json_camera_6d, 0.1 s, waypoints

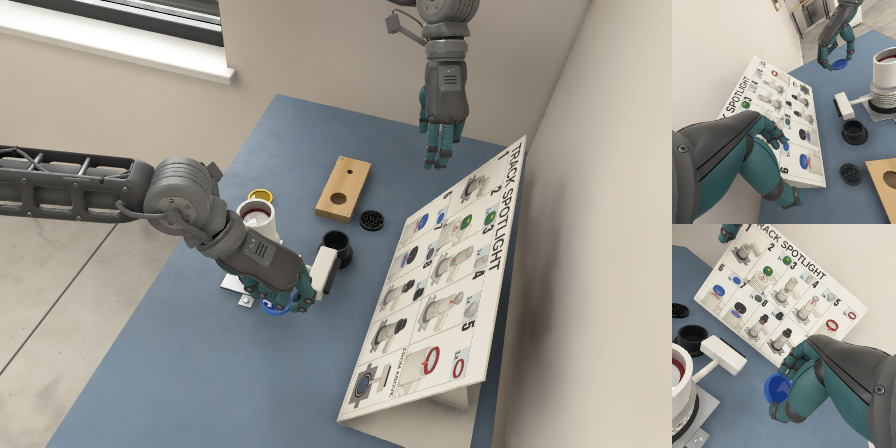R -85 104 769, -4 65 76, 97 19 -12, 43, tips 15 17 124, 23 75 125, 6 75 125, -10 41 57. L 154 -134 893, -5 62 78, -9 -78 62, 71, tips 15 -4 125, 23 -90 126, 6 -90 126, -10 -40 66. Base. Camera 788, 4 -65 -76
{"right": {"position": [-0.085, 0.104, 0.769], "rotation": [0.224, -0.731, 0.645, 0.974, 0.193, -0.120], "gripper": 0.043, "thumb": [0.015, 0.017, 0.124], "index": [0.023, 0.075, 0.125], "middle": [0.006, 0.075, 0.125], "ring": [-0.010, 0.041, 0.057]}, "left": {"position": [0.154, -0.134, 0.893], "rotation": [-0.994, 0.044, -0.097, -0.094, -0.782, 0.616], "gripper": 0.071, "thumb": [0.015, -0.004, 0.125], "index": [0.023, -0.090, 0.126], "middle": [0.006, -0.090, 0.126], "ring": [-0.010, -0.040, 0.066]}, "base": [0.000, 0.000, 0.000]}

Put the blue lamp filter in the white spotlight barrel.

{"right": {"position": [-0.115, 0.016, 0.764], "rotation": [0.225, -0.732, 0.643, 0.974, 0.193, -0.120], "gripper": 0.029, "thumb": [0.016, 0.029, 0.122], "index": [0.023, 0.068, 0.124], "middle": [0.006, 0.071, 0.124], "ring": [-0.010, 0.041, 0.057]}, "left": {"position": [0.154, -0.133, 0.893], "rotation": [-0.996, 0.034, -0.088, -0.082, -0.779, 0.622], "gripper": 0.072, "thumb": [0.015, -0.005, 0.125], "index": [0.024, -0.090, 0.126], "middle": [0.007, -0.091, 0.126], "ring": [-0.010, -0.041, 0.065]}, "base": [0.000, 0.000, 0.000]}
